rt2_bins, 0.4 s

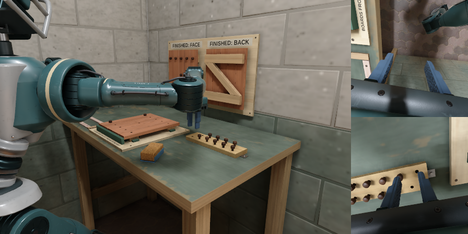R 431 -469 77, 0 0 -100, 50 87 0, 32. L 303 103 116, 1 0 -100, -80 61 0, 61. Base. Camera -481 -709 361, 91 32 -26, 33 -94 -1

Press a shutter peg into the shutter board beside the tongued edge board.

0 127 107 103 128 128 128 180 128 128 128 128 128 128 114 128 128 128
